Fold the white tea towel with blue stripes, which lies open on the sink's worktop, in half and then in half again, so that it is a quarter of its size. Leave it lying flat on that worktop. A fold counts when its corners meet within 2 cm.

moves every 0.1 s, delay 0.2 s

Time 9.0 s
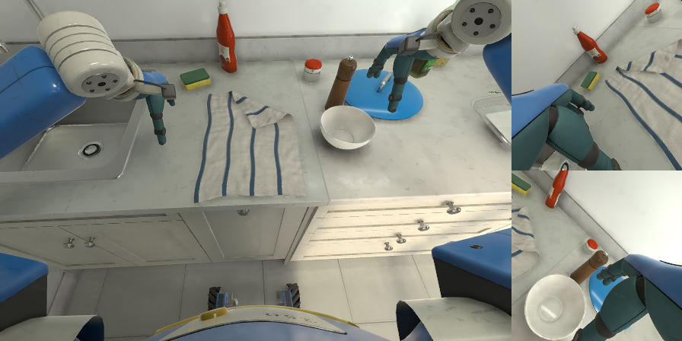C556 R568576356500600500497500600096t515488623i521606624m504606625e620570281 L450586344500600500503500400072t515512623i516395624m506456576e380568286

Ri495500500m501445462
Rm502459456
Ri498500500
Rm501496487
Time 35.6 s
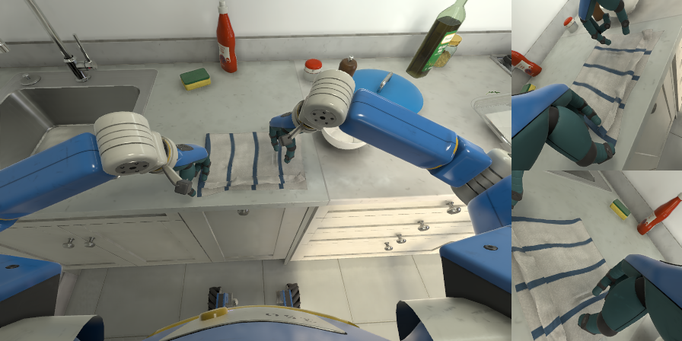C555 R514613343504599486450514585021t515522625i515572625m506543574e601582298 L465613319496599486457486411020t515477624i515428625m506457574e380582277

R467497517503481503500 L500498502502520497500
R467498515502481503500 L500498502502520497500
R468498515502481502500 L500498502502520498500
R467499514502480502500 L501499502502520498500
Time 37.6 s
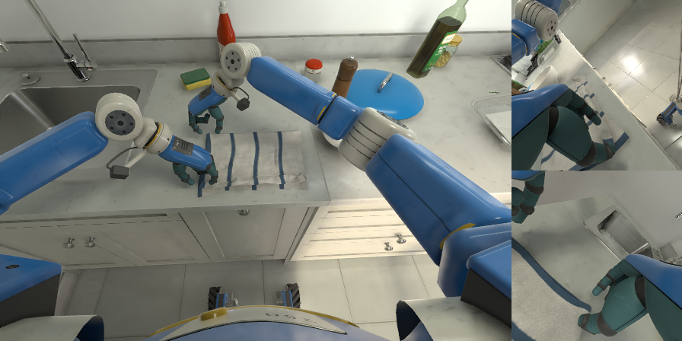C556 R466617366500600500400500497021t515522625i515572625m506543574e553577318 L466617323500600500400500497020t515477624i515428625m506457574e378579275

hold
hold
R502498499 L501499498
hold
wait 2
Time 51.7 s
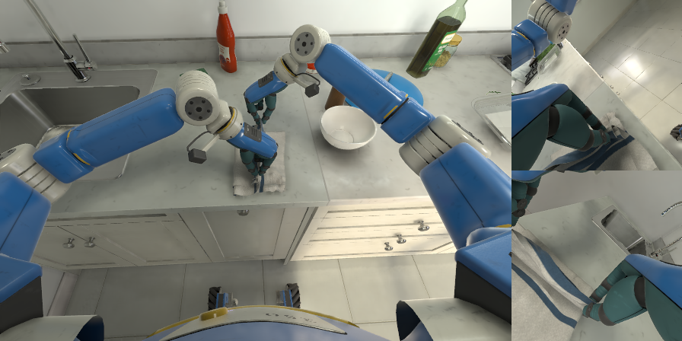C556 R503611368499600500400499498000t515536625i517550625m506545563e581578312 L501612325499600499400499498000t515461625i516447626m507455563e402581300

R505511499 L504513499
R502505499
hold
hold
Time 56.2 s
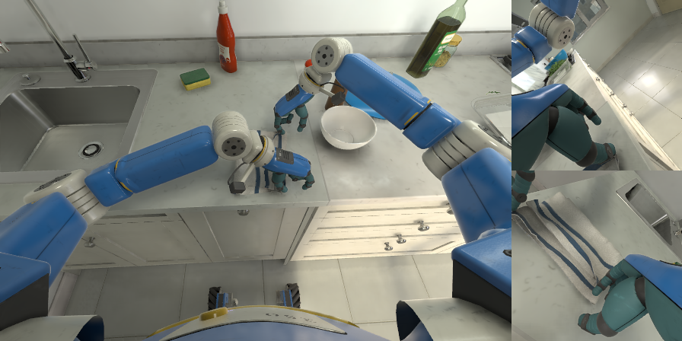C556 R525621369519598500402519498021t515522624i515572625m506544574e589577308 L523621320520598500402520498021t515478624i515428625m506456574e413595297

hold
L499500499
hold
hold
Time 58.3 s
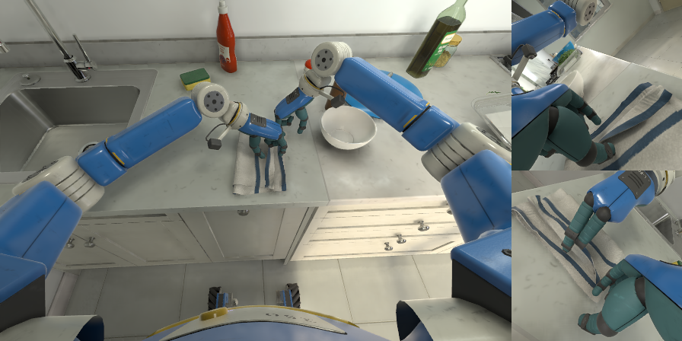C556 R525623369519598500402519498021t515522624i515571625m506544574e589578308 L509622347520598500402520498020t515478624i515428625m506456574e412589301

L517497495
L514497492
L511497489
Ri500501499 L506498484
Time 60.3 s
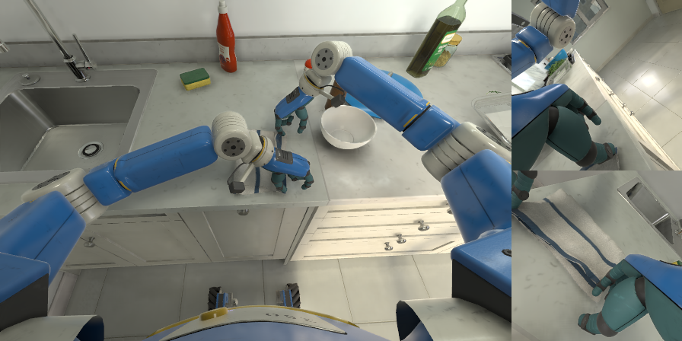C556 R525622369519598500402519498021t515522624i515571626m506544574e589577308 L523622321520598500402520498020t515478624i515428625m506456574e412594298

Ri500500499 L499500499
Ri501500499
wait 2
R501496499i499500500 L499491499500500501500
R501493499 L497479500500500502500t500500501
R502491499 L492465501500500503500
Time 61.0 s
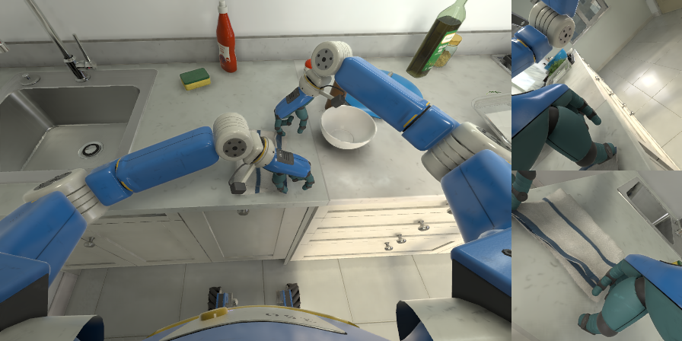C556 R525622369519598500402519498021t515522624i516571625m506544574e589578308 L523622321520598500402520498020t515478624i515428625m506456574e413594298

R502491499 L486457501500500504500
R502490499 L477454502500500506500
R501489499 L469456503500500507500t500500499
R501489499 L463461504500500507500
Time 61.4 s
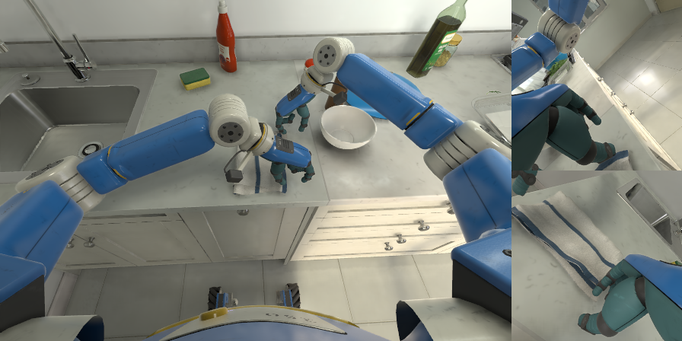C556 R526620369519598500402519498021t515522624i515571625m506544574e590577308 L520611321516599500401516498020t515478625i515428625m506456574e412588302

R501489499 L459466504500500507500
R501489499 L457473504499500506500
R501488499 L458480505499500505500
R501489498 L462486505500500504500
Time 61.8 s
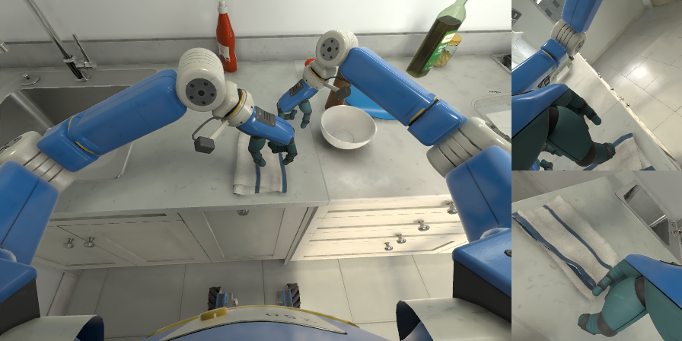C556 R527617369519598500402519498021t515522624i515571625m506544574e590575309 L506596323507600501400507498020t515478624i515428625m506456574e404576304

R501489498e501492502 L467490504500500503500
R501491499 L473493503500500502500
R500492499 L479496502
R500495499 L488498500500500501500
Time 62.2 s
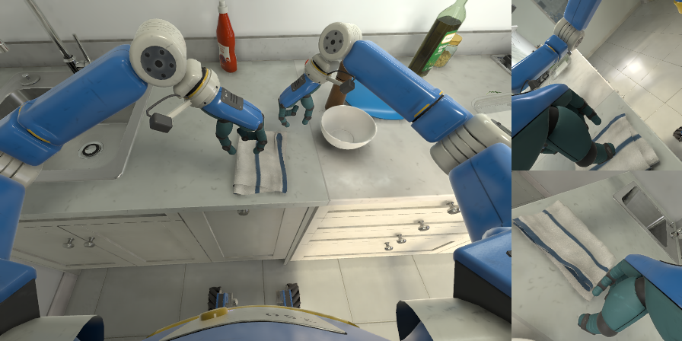C556 R528613369519598500402519498021t515522624i515571625m506544574e591573309 L491590325501600500400501498020t515478624i515428625m506456574e395571300

hold
hold
hold
hold
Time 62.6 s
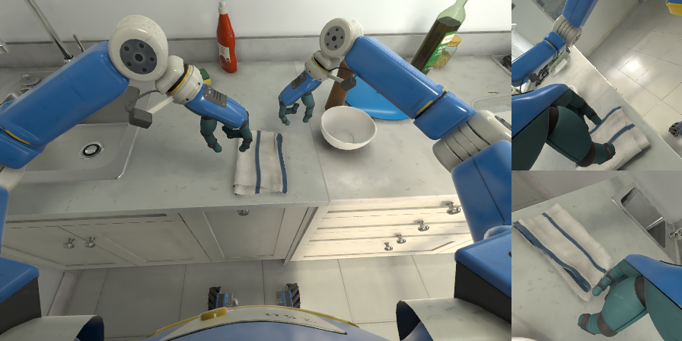C556 R528611369519598500402519498021t515522624i515571625m506544574e592572309 L486590326500600500400500498020t515478624i515428625m506456574e391570297

R492500498 L500498499
R483501496
R475504495
R473508494
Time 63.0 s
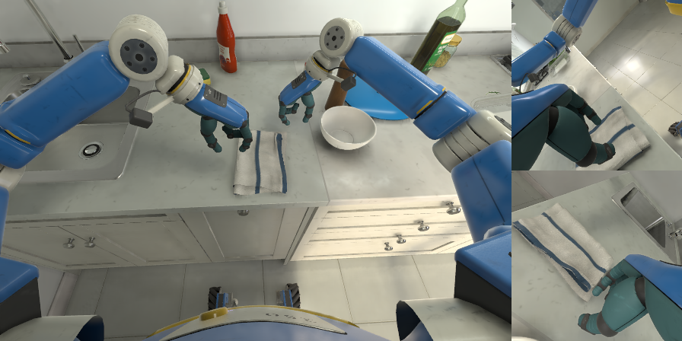C556 R527611369519598500402519498021t515522624i515571625m506544574e591572309 L486590326500600500400500498020t515478624i515428625m506456574e391570297

R475512494
R480515495
R489516496
R497516498
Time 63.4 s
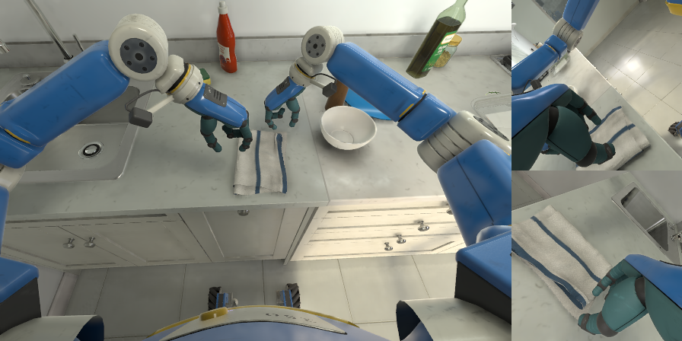C556 R517615367520598500402520498021t515522624i515571625m506544574e586574311 L486590326500600500400500498020t515478624i515428625m506456574e392570297

R504511499
R508506500
R512502501
R513500501
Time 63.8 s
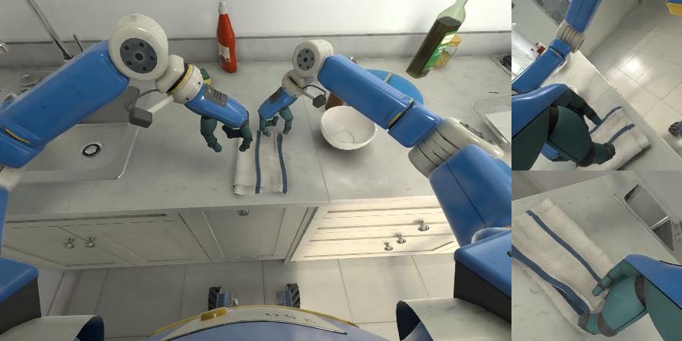C556 R515621367520598500402520498021t515522624i515571625m506544574e584577311 L486590326500600500400500498020t515478624i515428625m506456574e392570297

R514499501
R514498501
R512499501
R510499501
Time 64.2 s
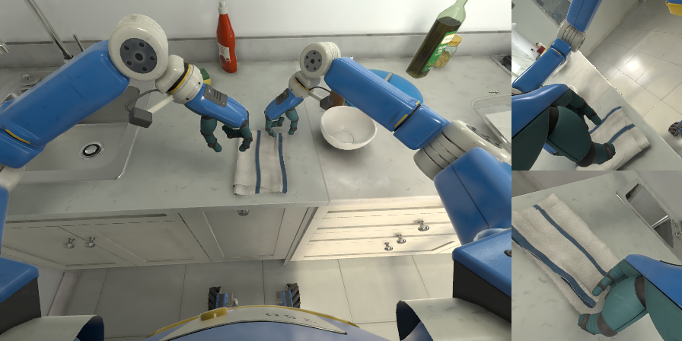C556 R519622368519598500402519498021t515522624i515571625m506544574e587578309 L486590326500600500400500498020t515478624i515428625m506456574e392570297

R509499501
R507499501
R505499500
hold
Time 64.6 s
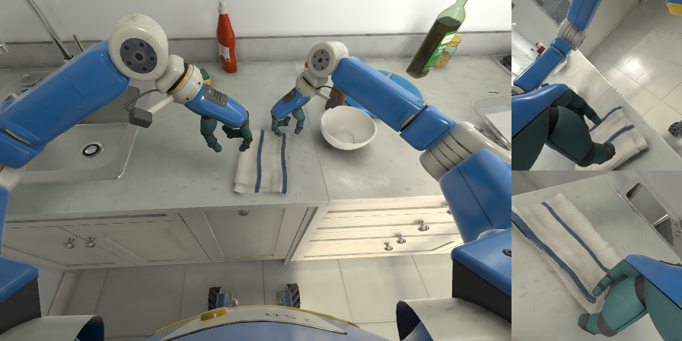C556 R523622368519598500402519498021t515522624i515571625m506544574e589577309 L486590326500600500400500498020t515478624i515428625m506456574e391570297

R501491499
R501481498500500501500
R503467497500500503500
R506459496500500505500
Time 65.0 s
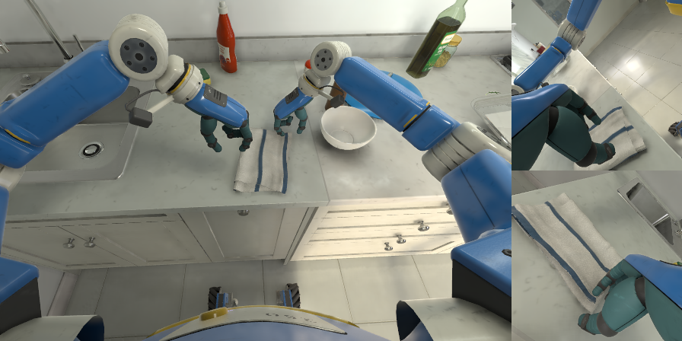C556 R525622369519598500402519498021t515522624i515571625m506544574e589577308 L486590326500600500400500498020t515478624i515428625m506456574e391570297

R511453494500500506500
R514454491500500507500
R518457490500500507500e520486492
R520464489499500507500
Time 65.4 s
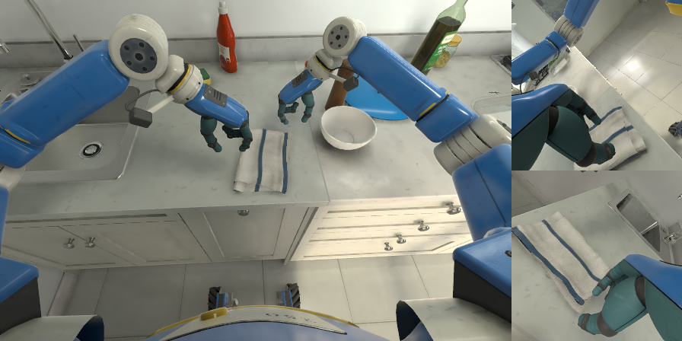C556 R527607367514599500401514498021t515522624i515571625m506544574e593573308 L486590326500600500400500498020t515478624i515428625m506456574e392570297

R521471488499500507500
R521479488500500506500
R519485489500500504500
R516491490
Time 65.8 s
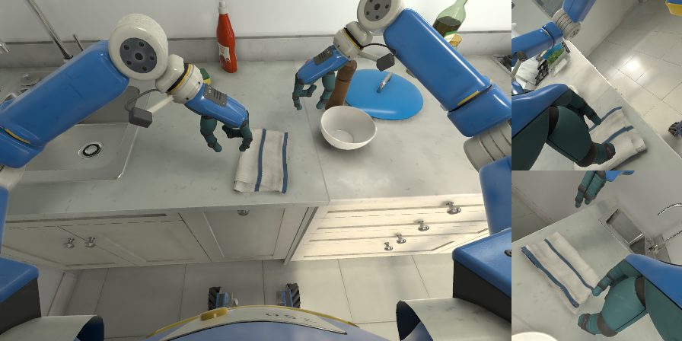C556 R533594364505600500400505499021t515522624i515571625m506544574e601568304 L486589326500600500400500498020t515478624i515428625m506456574e391569297

R509495493499500501500
hold
hold
hold
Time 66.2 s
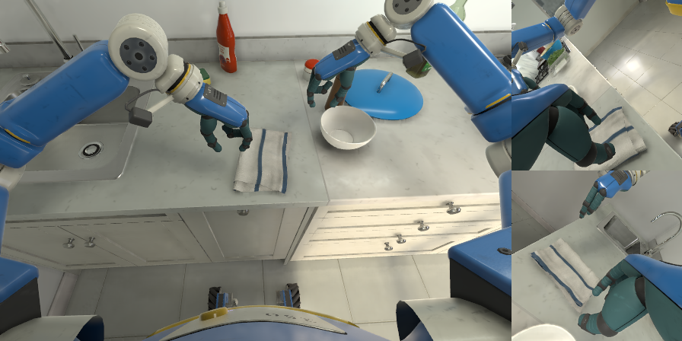C556 R540589360500600500400500499021t515522624i515571625m506544574e606568300 L485589326500600500400500498020t515478624i515428625m506456574e391569297

hold
R500498499
hold
hold
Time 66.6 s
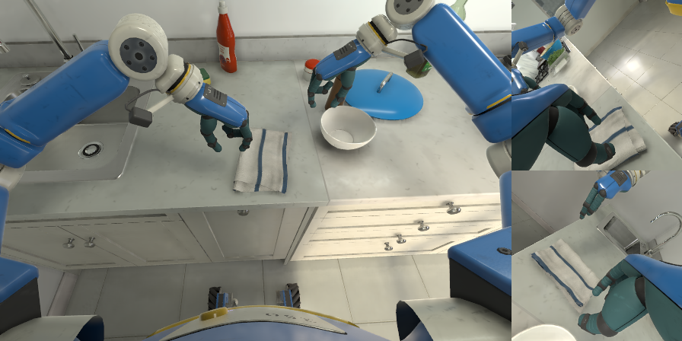C556 R540589360500600499400500499021t515522624i515571625m506544574e606568300 L486589326500600500400500498020t515478624i515428625m506456574e391569297

hold
hold
hold
hold
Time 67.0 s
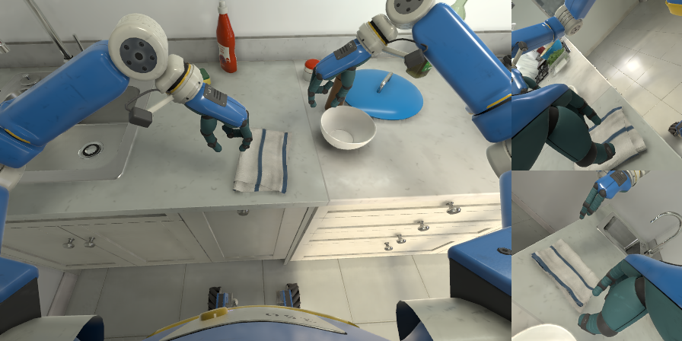C556 R540589360500600499400500499021t515522624i515571625m506544574e606568300 L486589326500600500400500498020t515478624i515428625m506456574e391569297

hold
hold
hold
hold
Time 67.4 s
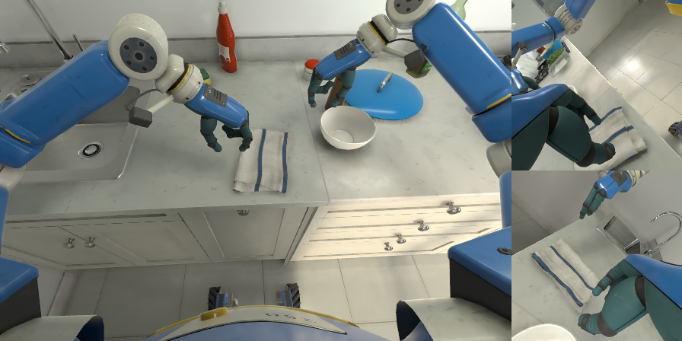C556 R540589360500600499400500499021t515522624i515571625m506544574e606568300 L486589326500600500400500498020t515478624i515428625m506456574e391569297

done
